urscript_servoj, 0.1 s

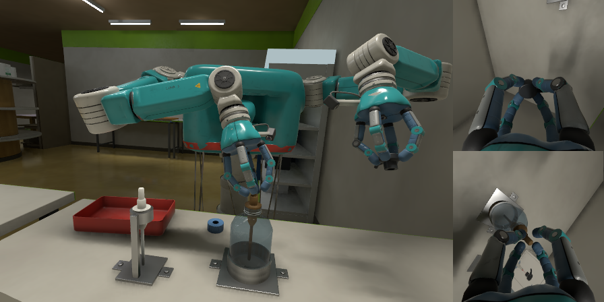R joints 67 32 -58 109 50 -85 98, 489 -34 171, 45 25 -86, 87 -33 36, 19, tips 0 -15 123, 18 0 123, 0 18 123, -17 0 124. L joints 79 59 -64 113 -113 79 -75, 525 188 243, 50 -9 -86, -74 -56 -37, 23, tips 0 17 123, 18 0 122, 0 -19 122, -18 0 122. Torso joints 441. Base. Camera 863 -124 309, -98 9 -19, 8 100 5
servoj([1.1657, 0.5572, -1.0092, 1.8937, 0.8710, -1.4767, 1.7140]) # right
rq_move(217) # right
set_thumb([0.000, -0.015, 0.123]) # right
set_index([0.018, 0.000, 0.123]) # right
set_middle([0.000, 0.018, 0.123]) # right
set_ring([-0.017, 0.000, 0.124]) # right
servoj([1.3735, 1.0283, -1.1153, 1.9736, -1.9677, 1.3723, -1.3100]) # left
rq_move(208) # left
set_thumb([0.000, 0.017, 0.123]) # left
set_index([0.018, 0.000, 0.122]) # left
set_middle([0.000, -0.019, 0.122]) # left
set_ring([-0.018, 0.000, 0.122]) # left
set_torso([0.441])
set_base([0.000, 0.000, 0.0000])

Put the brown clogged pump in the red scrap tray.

rq_move(237) # right
set_thumb([0.000, -0.009, 0.123]) # right
set_index([0.013, 0.000, 0.123]) # right
set_middle([0.000, 0.012, 0.123]) # right
set_ring([-0.011, 0.000, 0.124]) # right
rq_move(239) # left
set_thumb([0.000, 0.003, 0.116]) # left
set_index([-0.004, -0.004, 0.110]) # left
set_middle([0.003, 0.004, 0.109]) # left
set_ring([0.003, -0.004, 0.110]) # left
